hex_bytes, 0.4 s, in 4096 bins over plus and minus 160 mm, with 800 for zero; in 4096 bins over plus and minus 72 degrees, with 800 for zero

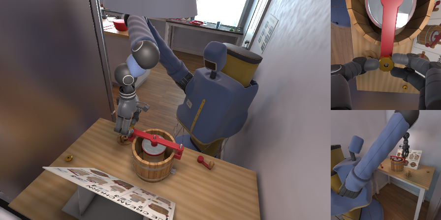R -112 521 471, -1 100 0, -33 0 -94, 21, tips 0 -24 158, 15 20 159, -15 20 159. Base. Camera 738, 5 65 76, 100 -8 0

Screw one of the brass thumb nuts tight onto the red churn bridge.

7F8804800802807952D6380073585B800896835800897836800800800
